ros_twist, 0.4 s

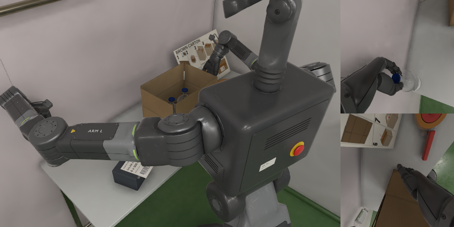R 587 -214 981, 5 95 -29, -1 -29 -96, 28, tips 55 104 74, 26 140 101, 4 154 102, -18 145 97, -40 123 85. L 571 500 967, -12 8 -99, -84 52 14, 21, tips 15 -29 124, 25 -63 126, 7 -65 125, -10 -41 57, -21 -40 52. Base. Camera -367 460 1705, 67 -37 -64, -50 -87 -2

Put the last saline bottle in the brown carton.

right_twist: {linear: {x: -0.002, y: -0.002, z: 0.001}, angular: {x: 0.00, y: 0.00, z: 0.00}}
right_gripper: {position: 0.028}
right_thumb: {thumb_x: 0.000, thumb_y: 0.000, thumb_z: 0.000}
right_index: {index_x: 0.000, index_y: 0.000, index_z: 0.000}
right_middle: {middle_x: 0.000, middle_y: 0.000, middle_z: 0.000}
right_ring: {ring_x: 0.000, ring_y: 0.000, ring_z: 0.000}
right_little: {little_x: 0.000, little_y: 0.000, little_z: 0.000}
left_twist: {linear: {x: -0.046, y: -0.154, z: 0.207}, angular: {x: 0.00, y: -0.02, z: -0.52}}
left_gripper: {position: 0.006}
left_thumb: {thumb_x: 0.003, thumb_y: 0.000, thumb_z: 0.000}
left_index: {index_x: 0.000, index_y: 0.000, index_z: 0.000}
left_middle: {middle_x: 0.000, middle_y: 0.000, middle_z: 0.000}
left_ring: {ring_x: -0.002, ring_y: -0.002, ring_z: -0.001}
left_little: {little_x: -0.002, little_y: -0.005, little_z: -0.005}
cmd_vel: {linear: {x: 0.000, y: 0.000}, angular: {z: 0.000}}
